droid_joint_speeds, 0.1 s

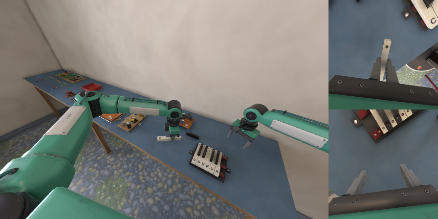R joints 87 46 -95 94 87 -82 -94, 625 -262 99, 0 1 -100, 61 79 1, 80. L joints 86 32 -95 105 85 -84 6, 544 96 100, -1 0 -100, -92 -38 0, 11. Torso joints 598. Base. Camera 139 24 623, 76 23 -61, 28 -96 0

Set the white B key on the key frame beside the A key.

[-0.07, 0.06, 0.10, -0.46, 0.03, 0.03, 0.00, 0.27, -0.06, -0.56, 0.04, -0.24, -0.03, -0.06, 1.00, 1.00, 0.010, 0.000, 0.000, 0.00]
